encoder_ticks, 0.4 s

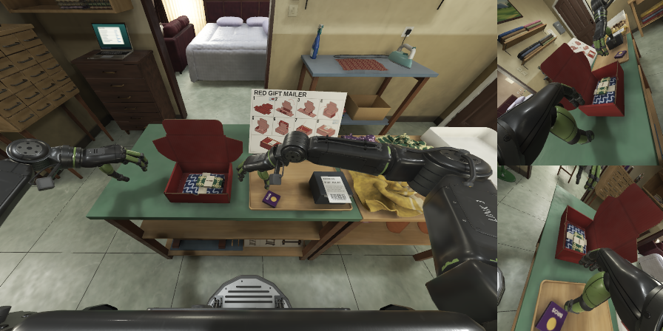R joints 79 36 -92 106 75 -48 6, 448 -16 915, 1 0 -100, 40 92 0, 82, tips 15 -3 124, 21 94 125, 4 95 125, -13 94 122, -28 97 106. L joints 17 67 -7 86 117 -71 -66, 458 388 959, 17 -28 -95, -48 81 -33, 56, tips 15 -6 125, 24 -75 125, 6 -79 126, -10 -40 66, -21 -39 59. Torso joints 435. Base. Head 0 49. Camera 101 2 1401, 66 0 -75, 0 -100 0
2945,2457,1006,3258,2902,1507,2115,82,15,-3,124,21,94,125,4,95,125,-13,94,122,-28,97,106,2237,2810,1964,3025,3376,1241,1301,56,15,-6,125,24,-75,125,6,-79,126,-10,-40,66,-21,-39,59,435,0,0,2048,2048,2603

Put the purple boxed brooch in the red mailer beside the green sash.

2915,2603,1007,3358,2843,1514,2174,74,15,1,125,21,92,125,4,92,125,-13,94,122,-28,94,108,2240,2809,1962,3021,3375,1239,1300,42,15,-14,125,24,-72,125,6,-72,125,-10,-39,66,-21,-38,59,435,0,0,2048,2048,2603
